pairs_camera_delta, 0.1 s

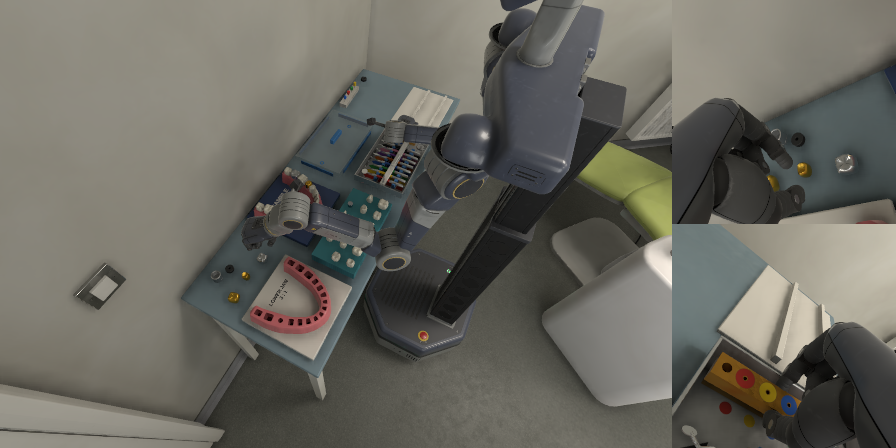R 261 -354 1407, 13 29 95, 45 -87 20, 9, tips 15 30 124, 15 63 125, 7 44 65, -10 42 58, -21 41 52. L -199 49 978, 0 54 84, 97 19 -12, 8, tips 15 -31 124, 15 -63 125, 6 -44 75, -10 -40 66, -21 -39 60. Base. Camera 1025, 0 -54 -84

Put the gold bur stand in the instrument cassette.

R: position x=+0 y=+0 z=+0 grip=+1 thumb thumb_x=+0 thumb_y=-1 thumb_z=+0 index index_x=+0 index_y=+2 index_z=+0 middle middle_x=+0 middle_y=+0 middle_z=+0 ring ring_x=+0 ring_y=+0 ring_z=+0 little little_x=+0 little_y=+0 little_z=+1 | L: position x=+0 y=+0 z=+0 grip=+1 thumb thumb_x=+0 thumb_y=+1 thumb_z=+1 index index_x=-1 index_y=-1 index_z=+0 middle middle_x=+0 middle_y=+0 middle_z=+0 little little_x=+0 little_y=+0 little_z=+0 | base forward=+0 left=+0 turn_left=+0.0
